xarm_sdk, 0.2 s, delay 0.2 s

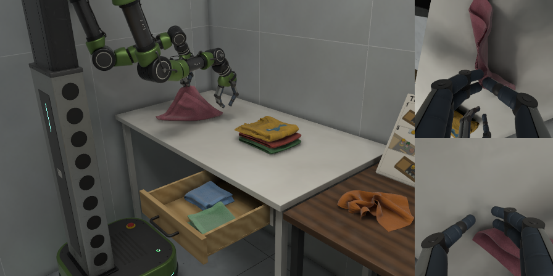R 586 -143 878, -4 6 -100, -97 23 6, 26, tips 0 -22 146, 12 20 147, -12 21 147. L 504 46 955, -13 -18 -98, 87 44 -20, 0, tips 0 7 142, 12 -9 145, -12 -9 145. Base. Camera -599 -1566 1479, 55 74 -38, 79 -61 -5
right.set_servo_cartesian([586.5, -142.9, 878.5, 176.8, 3.0, -103.6])
right.set_gripper_position(172)
right.move_thumb(0.0, -22.1, 145.8)
right.move_index(11.5, 20.0, 146.6)
right.move_middle(-11.5, 21.0, 147.0)
left.set_servo_cartesian([504.4, 45.8, 955.0, -168.7, 5.9, 118.1])
left.set_gripper_position(0)
left.move_thumb(0.0, 6.6, 141.7)
left.move_index(11.5, -8.9, 144.7)
left.move_middle(-11.5, -9.1, 144.7)
base.move(0.0, 0.0, 0.0)

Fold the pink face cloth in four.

right.set_servo_cartesian([592.9, -150.7, 881.0, 176.8, 3.0, -103.8])
right.set_gripper_position(173)
right.move_thumb(0.0, -21.8, 146.1)
right.move_middle(-11.5, 20.6, 147.3)
left.set_servo_cartesian([478.7, 14.3, 966.8, -165.7, 5.6, 122.3])
left.move_thumb(0.0, -8.4, 133.7)
left.move_index(11.5, 4.3, 138.5)
left.move_middle(-11.5, 4.7, 138.5)
